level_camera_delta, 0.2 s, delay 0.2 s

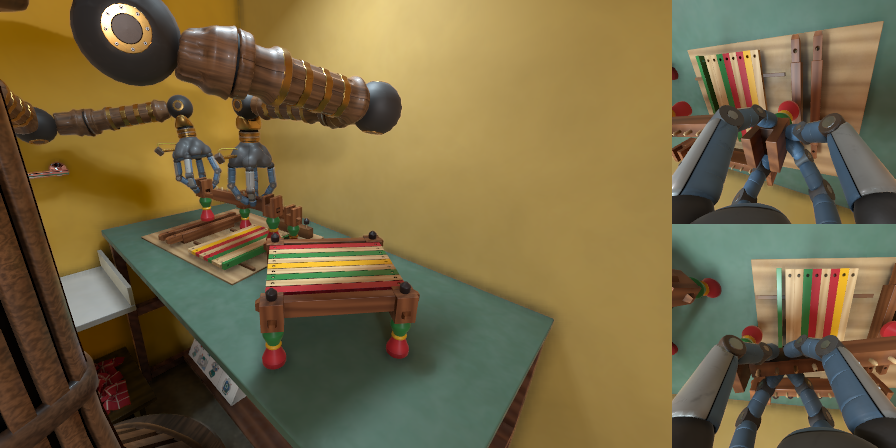R -250 314 986, 0 100 0, -15 0 99, 24, tips 0 -23 175, 20 -7 175, -3 21 175, -20 7 175. L -478 328 1148, 21 96 -17, -98 19 -12, 28, tips 0 15 172, 32 6 176, -10 -32 175, -10 4 169. Base. Camera 517, 1 37 93, 100 -3 0

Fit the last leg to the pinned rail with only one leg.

R497499502501509503485t498524484i471526478m521469477r527473479 L508499496499501501485t500496498i464483477m520535478r516496488
